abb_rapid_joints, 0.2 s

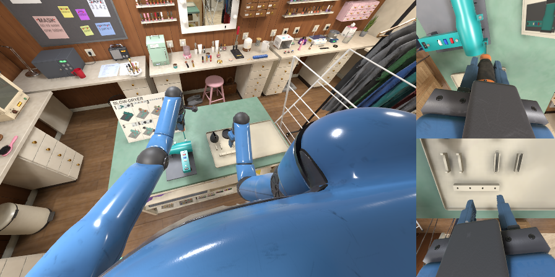R joints 23 8 105 0 -113 -23, 441 -370 122, 0 0 -100, 0 -100 0, 42. L joints -30 54 46 0 -101 89, 626 -106 224, 0 0 -100, 85 -52 0, 30. Torso joints 827. Base. Camera 95 -30 860, 50 -23 -83, -42 -91 0
T_ROB_R: MoveAbsJ [23.2,7.7,105.2,-0.1,-112.8,-23.3], vmax, fine, tool0;
T_ROB_R: g_MoveTo 42.5;
T_ROB_L: MoveAbsJ [-30.5,54.0,46.3,0.1,-100.5,89.0], vmax, fine, tool0;
T_ROB_L: g_MoveTo 30.0;
Set_torso [826.7];
Set_base [0.0,0.0,0.0];

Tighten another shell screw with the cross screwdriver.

T_ROB_L: MoveAbsJ [-30.5,52.9,48.1,0.1,-100.7,113.0], vmax, fine, tool0;
T_ROB_L: g_MoveTo 0.3;
Set_base [0.1,0.1,0.0];
